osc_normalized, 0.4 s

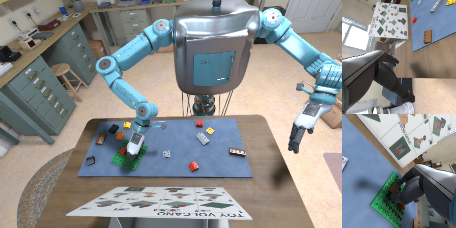R 515 -399 38, -12 -32 -94, 93 -37 0, 16, tips 16 25 124, 15 66 125, 7 45 62. L 561 241 156, 28 20 -94, -57 82 0, 96, tips 15 12 123, 21 -106 124, 4 -106 125. Base. Camera 884 -182 685, -68 -6 -73, 1 100 -9

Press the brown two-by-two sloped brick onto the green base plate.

[-0.001, 0.000, -0.025, 0.000, 0.000, 0.000, 0.99, 0.013, 0.149, -0.078, 0.033, -0.143, -0.081, 0.000, 0.000, 0.013, 0.000, 0.000, 0.000, 0.000, 0.000, 0.000, -1.00, 0.000, 0.000, 0.000, 0.000, 0.000, 0.000, 0.000, 0.000, 0.000, 0.000, 0.000, 0.000]
